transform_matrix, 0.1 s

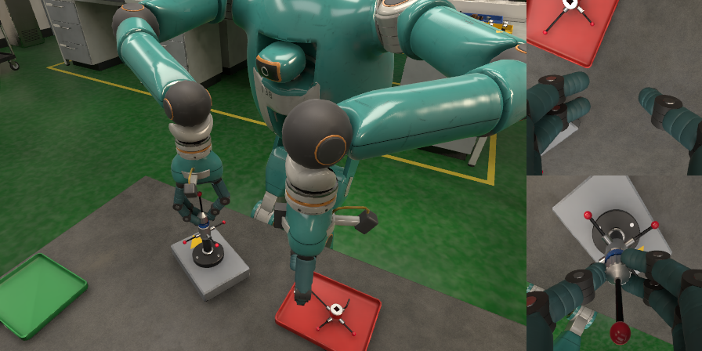R 501 58 153, 0 0 -100, 65 -76 0, 9, tips 0 -13 145, 12 13 146, -12 13 146. L 550 311 204, 1 0 -100, 87 49 1, 39, tips 0 29 146, 12 -28 147, -12 -27 146. Base. Camera 831 455 613, -65 -49 -59, -60 80 -1
right matrix: 0.760 0.650 0.001 0.501 0.650 -0.760 -0.001 0.058 0.000 0.001 -1.000 0.153; gripper: 0.009; thumb: 0.000 -0.013 0.145; index: 0.012 0.013 0.146; middle: -0.012 0.013 0.146
left matrix: -0.491 0.871 0.008 0.550 0.871 0.491 0.001 0.311 -0.003 0.007 -1.000 0.204; gripper: 0.039; thumb: 0.000 0.029 0.146; index: 0.012 -0.028 0.147; middle: -0.012 -0.027 0.146
base: 0.000 0.000 0.000

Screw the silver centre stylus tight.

right matrix: 0.976 0.218 0.001 0.502 0.218 -0.976 -0.001 0.058 0.000 0.001 -1.000 0.153; gripper: 0.000; thumb: 0.000 0.003 0.137; index: 0.012 0.002 0.141; middle: -0.012 0.000 0.141
left matrix: -0.491 0.871 0.008 0.550 0.871 0.491 0.002 0.311 -0.002 0.007 -1.000 0.203; thumb: 0.000 0.028 0.145
